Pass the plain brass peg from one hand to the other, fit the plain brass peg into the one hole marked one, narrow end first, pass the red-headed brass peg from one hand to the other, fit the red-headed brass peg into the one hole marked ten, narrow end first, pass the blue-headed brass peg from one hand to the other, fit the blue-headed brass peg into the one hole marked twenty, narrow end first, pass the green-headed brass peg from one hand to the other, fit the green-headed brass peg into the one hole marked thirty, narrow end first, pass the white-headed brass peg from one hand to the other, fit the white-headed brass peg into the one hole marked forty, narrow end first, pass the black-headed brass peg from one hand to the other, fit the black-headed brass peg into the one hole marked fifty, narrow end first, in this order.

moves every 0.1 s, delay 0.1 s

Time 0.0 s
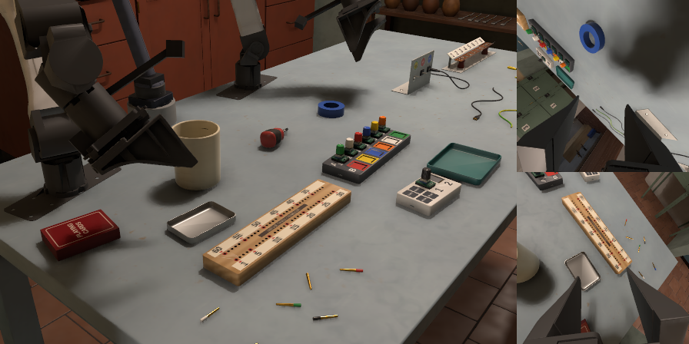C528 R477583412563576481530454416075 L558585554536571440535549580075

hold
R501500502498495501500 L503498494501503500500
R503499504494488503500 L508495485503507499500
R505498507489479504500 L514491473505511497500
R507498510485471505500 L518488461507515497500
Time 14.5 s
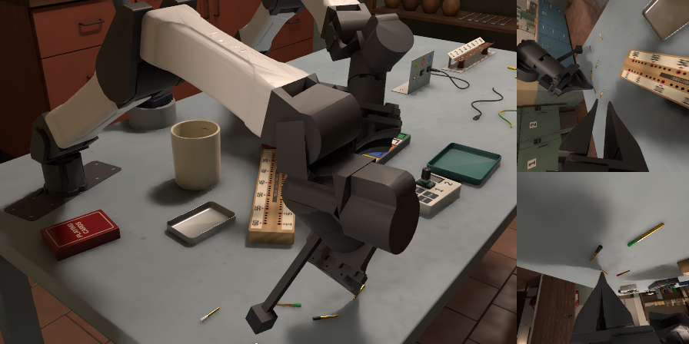C528 R531610379549577540432505573000 L523585417481553418494583555017

R498497501498489500500
R498499501498487500500
R498500502499488500500
R498502502500491501500
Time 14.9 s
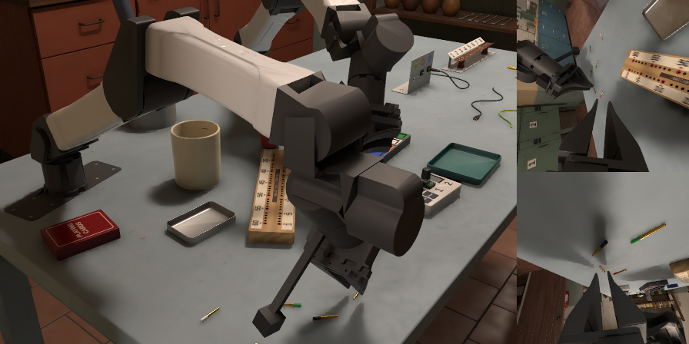C528 R531609379544578544423507564016 L523585417481553418494583555017

R497506503500495501500
R498509502
R500508500
R501505499
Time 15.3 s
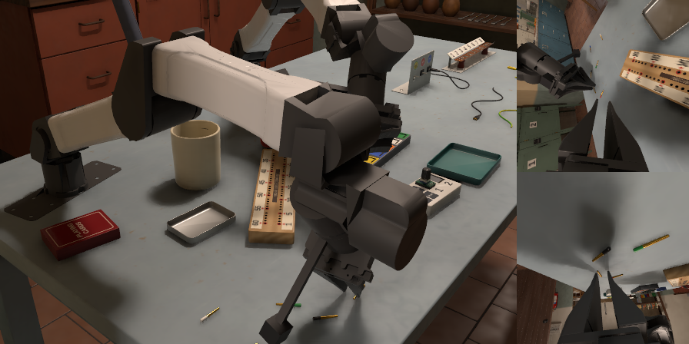C528 R530611380540578548419506558016 L523585417481553418494583555017

R501505499
hold
hold
R503501497
R504500496
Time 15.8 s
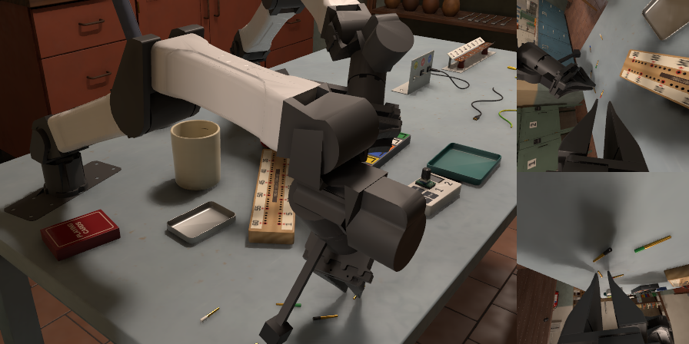C528 R530611380540578548419506558016 L523585417481553418494583555017

R504502497
R502506498
R502505498
hold
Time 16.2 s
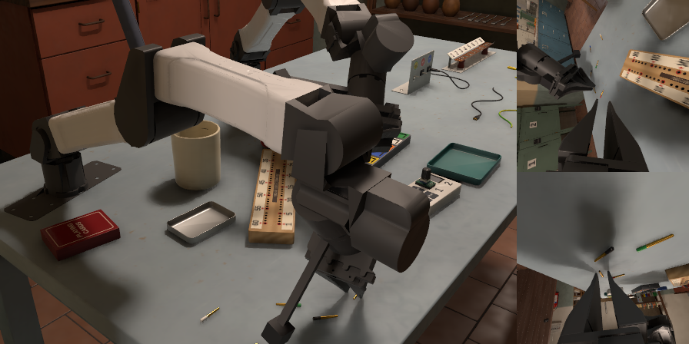C528 R531611380540578548419506558016 L523585417481553418494583555017

hold
R503505497
R504505496498499500484
hold
R501505498
hold
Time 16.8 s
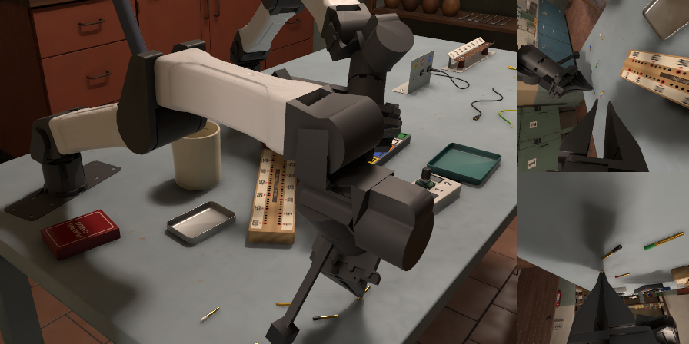C528 R533611378542578547419508559000 L523585417481553418494583555017

hold
R495505503501499503500
R494503503
R493494504501500502500
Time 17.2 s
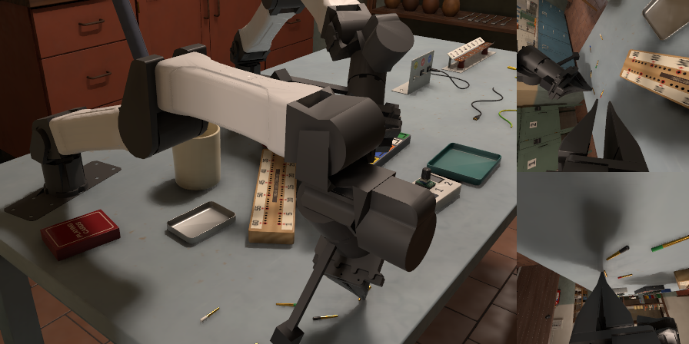C528 R534611378542578546419509558000 L523585417481553418494583555017

R491481507501502501500
R490462511503509495500
R488450514505517488500 L501500498
R480452524507520484500 L502497489497498496500
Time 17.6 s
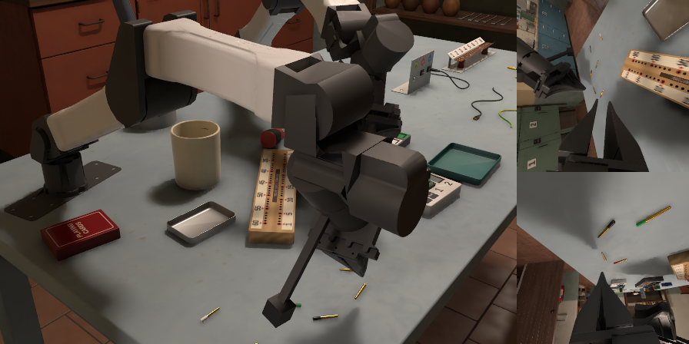C528 R531605380545576546422509562000 L523585417481553418494583555017

R471463532508519484500 L504495479494496493500
R469477534508514487500 L504493468492493490500
R472487531507510489500 L500492462492493490500
R480494522505506493500 L496495467493495493500
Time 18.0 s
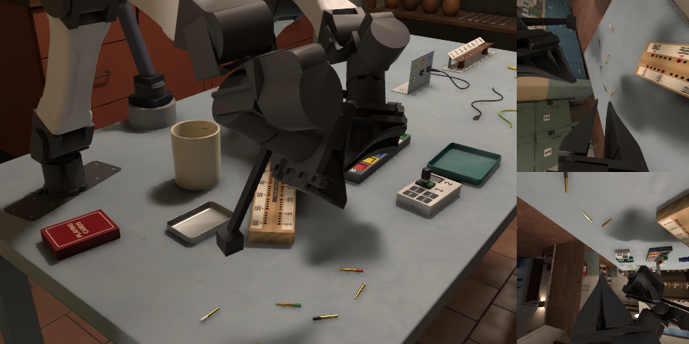C528 R521590392570560539443515581000 L524583408491548413499587548017

R487496515503504495500 L493501477496497496500
R494497507 L493503488
R498499503
hold
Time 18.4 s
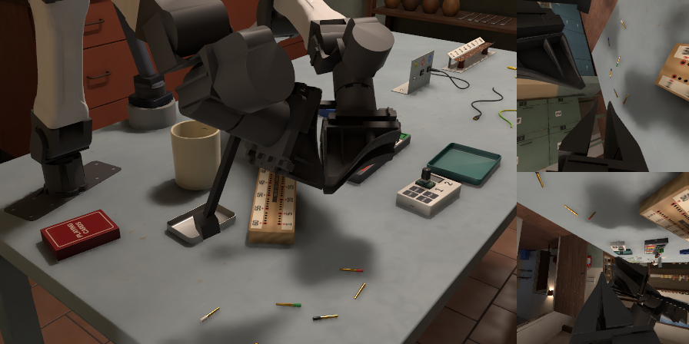C528 R516588397575554538447515584000 L522583400497544410502590544017

hold
R506503494497500504500 L497497504500505495500
R513507486493499509520 L495492509499510489500
R520512476487497516500 L490484517497516482500
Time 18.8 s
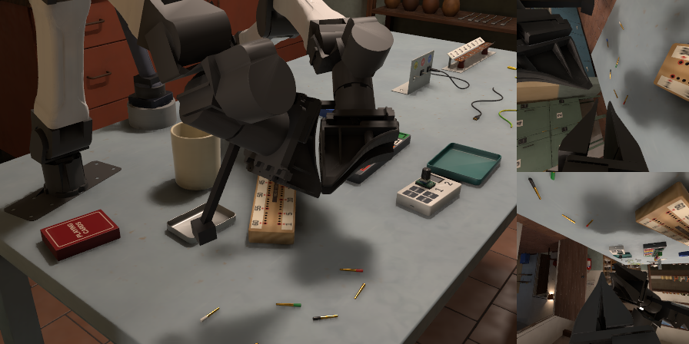C528 R518588395574557536447516583000 L521582401495544410507590543017

R524517472483494521500 L489479523495520477500
R524521472480491526500 L489475528494523472500
R520523476479490528500 L489474530492525470500
R515521481479488527500 L490474531490525470500
